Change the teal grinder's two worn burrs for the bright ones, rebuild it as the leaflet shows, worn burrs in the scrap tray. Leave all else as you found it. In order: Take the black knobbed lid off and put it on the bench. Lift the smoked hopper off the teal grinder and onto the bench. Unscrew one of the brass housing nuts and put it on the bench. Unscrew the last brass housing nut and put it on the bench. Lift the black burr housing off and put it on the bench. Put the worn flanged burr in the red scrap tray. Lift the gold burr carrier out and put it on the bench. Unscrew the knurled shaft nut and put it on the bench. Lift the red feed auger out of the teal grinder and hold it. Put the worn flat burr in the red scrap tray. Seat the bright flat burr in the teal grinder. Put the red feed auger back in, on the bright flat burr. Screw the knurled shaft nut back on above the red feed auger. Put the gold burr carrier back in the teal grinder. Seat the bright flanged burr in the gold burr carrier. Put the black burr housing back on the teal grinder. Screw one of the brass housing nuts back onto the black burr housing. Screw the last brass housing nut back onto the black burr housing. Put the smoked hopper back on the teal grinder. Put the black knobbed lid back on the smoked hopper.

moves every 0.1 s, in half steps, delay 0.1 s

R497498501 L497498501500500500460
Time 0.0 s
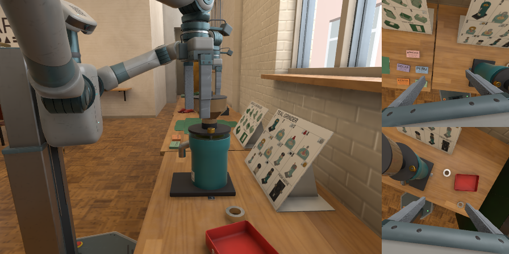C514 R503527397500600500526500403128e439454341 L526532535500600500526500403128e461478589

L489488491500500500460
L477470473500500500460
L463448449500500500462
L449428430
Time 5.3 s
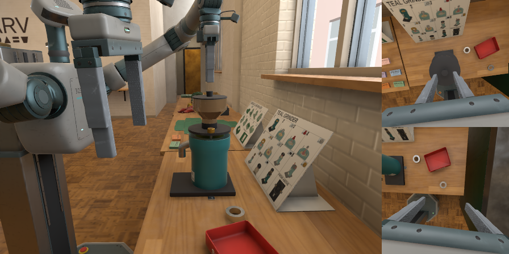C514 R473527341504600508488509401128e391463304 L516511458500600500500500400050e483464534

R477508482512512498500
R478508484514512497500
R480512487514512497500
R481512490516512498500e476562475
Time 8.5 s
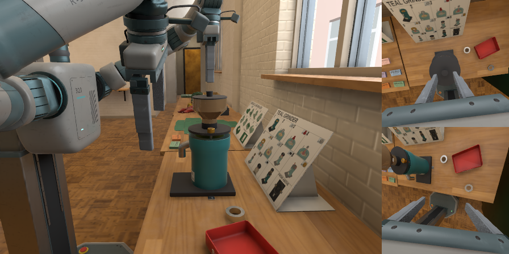C514 R480528367495593536495536407128e427507296 L516511458500600500500500400050e483463534

R506462527482494497500e545446528
R505462524482494497500e537442527
R502462520482496497500e530442526
R501462518482496497500e525444524
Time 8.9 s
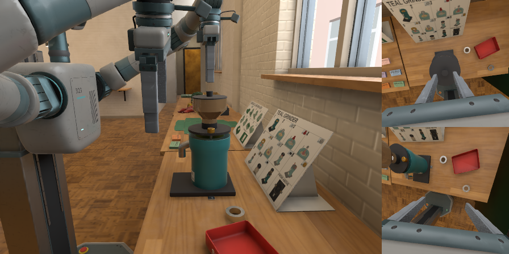C514 R482522372494596526499526403128e434498300 L516511458500600500500500400050e483463534

R500464515482498497500e522446525
R499466513482498497500e520448524
R499468513483500495500e516448524
R498468510485500496500e512452523
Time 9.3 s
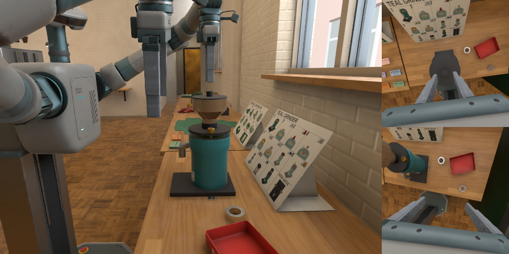C514 R482517374495599516501517401128e438489304 L516511458500600500500500400050e483463534

R497470507485500496500e510454522
R497472507486500496500e508458521
R498474506486500496500e507462518
R498476506488502497500e506466518
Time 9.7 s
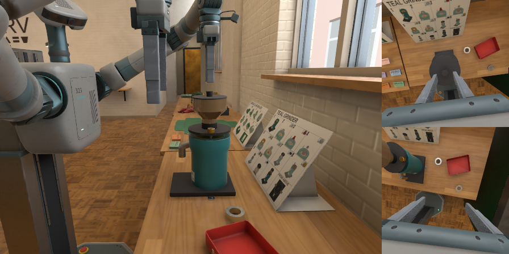C514 R482513375498600508501508400128e439482307 L516511458500600500500500400050e483463534

R496480505490502498500e503470514
R496482505493502497500
R497486503493500497500
R497488503
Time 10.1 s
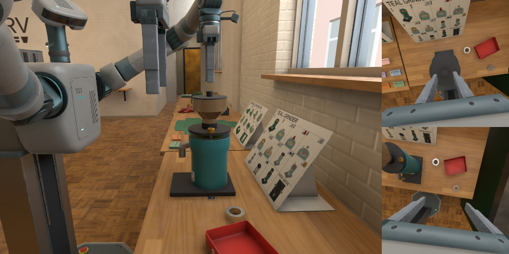C514 R482510375499600502501502400128e439477310 L516511458500600500500500400050e483463534

hold
hold
hold
hold
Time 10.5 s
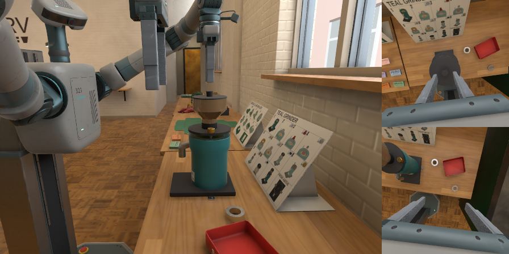C514 R482508375500600500501500400128e439475310 L516511458500600500500500400050e483463534

hold
R497496503
R496494505
hold
R496496505
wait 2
Re497492503 L498524506
